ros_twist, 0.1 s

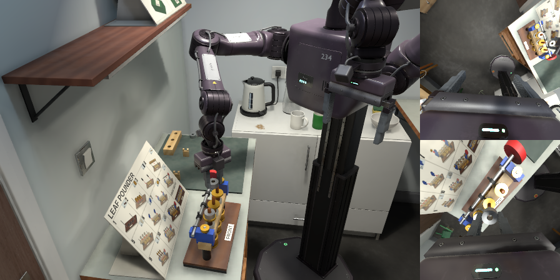R 522 -73 250, 0 0 -100, -99 13 0, 35. L 431 301 576, 0 0 -100, 0 -100 0, 110. Base. Camera 1044 599 930, -52 -68 -52, -78 63 -4

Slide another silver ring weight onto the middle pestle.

right_twist: {linear: {x: 0.005, y: 0.006, z: -0.010}, angular: {x: 0.02, y: -0.01, z: 0.00}}
right_gripper: {position: 0.030}
left_twist: {linear: {x: 0.000, y: -0.005, z: 0.001}, angular: {x: 0.00, y: 0.00, z: 0.00}}
left_gripper: {position: 0.110}
cmd_vel: {linear: {x: 0.000, y: 0.000}, angular: {z: 0.00}}
